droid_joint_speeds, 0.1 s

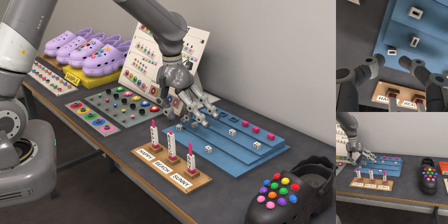R joints -26 28 0 106 -17 53 63, 537 221 51, 2 -3 -100, 64 -76 4, 23, tips 0 -25 176, 30 125 157, 0 22 178, -30 124 157. Torso joints 693. Base. Camera 277 -920 666, 18 87 -45, 97 -23 -7

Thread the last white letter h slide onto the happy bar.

[0.00, 0.00, 0.00, 0.00, 0.00, 0.00, 0.00, 0.84, 0.000, 0.000, 0.000, 0.000, 0.000, 0.000, 0.000, 0.000, 0.000, 0.000, 0.000, 0.000, 0.000, 0.000, 0.000, 0.00]
